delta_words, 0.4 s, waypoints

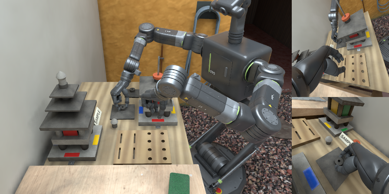R -122 675 898, 18 94 -30, -86 0 -51, 16, tips 15 24 124, 15 65 125, 7 44 68, -10 40 60, -21 40 55. L 42 503 633, 0 100 0, 46 0 -89, 20, tips 15 -29 125, 23 -64 125, 7 -64 125, -10 -40 66, -21 -39 59. Base. Camera 700, 0 56 83, 100 0 0

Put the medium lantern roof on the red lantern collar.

R up 13 tipaway 0 close 15t501517496i502484496m500500496r500501496l500501497 L left 1 open 1t500500499i500500500m500500501r500500500l500500499 B500500500
